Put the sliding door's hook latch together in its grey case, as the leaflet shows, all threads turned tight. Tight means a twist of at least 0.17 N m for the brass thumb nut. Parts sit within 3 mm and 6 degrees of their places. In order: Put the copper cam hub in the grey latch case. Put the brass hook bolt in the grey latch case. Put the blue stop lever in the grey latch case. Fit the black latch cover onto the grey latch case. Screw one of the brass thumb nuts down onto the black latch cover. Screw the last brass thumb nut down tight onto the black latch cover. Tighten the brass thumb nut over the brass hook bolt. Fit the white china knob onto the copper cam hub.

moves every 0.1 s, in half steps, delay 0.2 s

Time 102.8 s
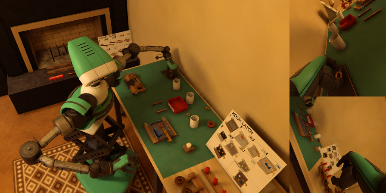C543 R483800443576564492553446566020t515522624i515571625m506543574r490540566l479540559e354769444 L547840692500600497440503580019t514473624i523440625m505438625r490457556l478458551e470769671

L465486465489518499500t503470489i498514494m500516493
L463490458491520499500t503469488e454500520
L459496455494522500500
L459498453498522501500
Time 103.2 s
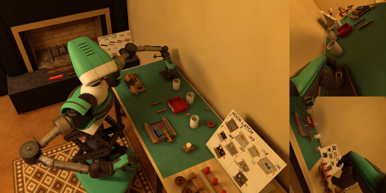C543 R483800443576564492553446566020t515522624i515571625m506543574r490540566l479540559e354769444 L541837685501599490449509585019t514473624i524441625m506438626r490457556l478458551e462769674

L460500450498522501500t504469488
L460500450498522501500
L459500448498522501500
L461500448500522500500
